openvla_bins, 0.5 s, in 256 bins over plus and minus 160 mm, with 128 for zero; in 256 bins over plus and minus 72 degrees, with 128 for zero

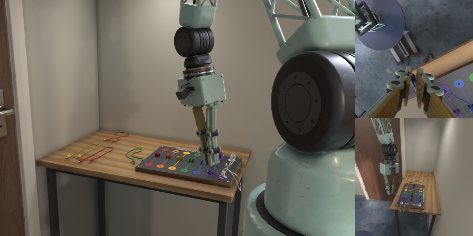R 98 115 1005, 15 98 15, -52 -5 85, 10. Base. Camera 1284, 3 -97 -25

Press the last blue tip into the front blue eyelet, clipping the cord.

121 144 158 144 172 134 0 128 128 128
